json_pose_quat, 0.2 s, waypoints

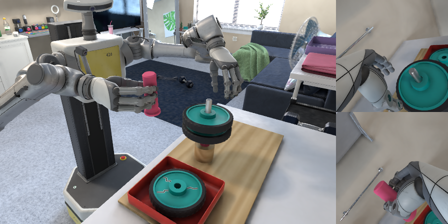R 692 -222 353, 54 84 -7, 84 -54 -1, 26, tips 15 28 133, 26 70 135, 7 70 135, -10 70 131. L 732 70 266, 16 -9 -98, -88 43 -18, 71, tips 12 -8 134, 25 -94 136, 7 -96 136, -11 -94 131. Base. Camera 1084 -586 580, -59 65 -48, 74 67 0
{"right": {"position": [0.692, -0.222, 0.353], "rotation": [0.329, -0.643, -0.349, -0.597], "gripper": 0.026, "thumb": [0.015, 0.028, 0.133], "index": [0.026, 0.070, 0.135], "middle": [0.007, 0.070, 0.135], "ring": [-0.010, 0.070, 0.131]}, "left": {"position": [0.732, 0.070, 0.266], "rotation": [0.041, -0.527, 0.845, -0.082], "gripper": 0.071, "thumb": [0.012, -0.008, 0.134], "index": [0.025, -0.094, 0.136], "middle": [0.007, -0.096, 0.136], "ring": [-0.011, -0.094, 0.131]}, "base": [0.000, 0.000, 0.000]}

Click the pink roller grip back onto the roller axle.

{"right": {"position": [0.699, -0.169, 0.351], "rotation": [0.356, -0.623, -0.371, -0.589], "gripper": 0.011, "thumb": [0.016, 0.079, 0.107], "index": [0.021, 0.039, 0.120], "middle": [0.006, 0.055, 0.128], "ring": [-0.010, 0.063, 0.129]}, "left": {"position": [0.734, 0.112, 0.278], "rotation": [0.067, -0.481, 0.862, -0.142], "gripper": 0.069, "thumb": [0.012, -0.007, 0.134], "middle": [0.007, -0.094, 0.136]}}
